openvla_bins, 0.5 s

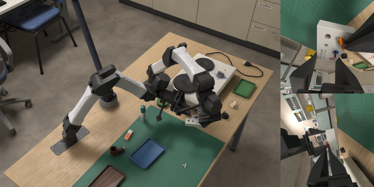R 228 96 1460, 90 42 -14, -16 60 79, 7. L 300 131 1451, 39 64 66, 12 -74 66, 56. Camera 1212, -2 -71 -70

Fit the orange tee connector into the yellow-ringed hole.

109 105 144 126 123 126 24 128 128 128 128 128 128 155
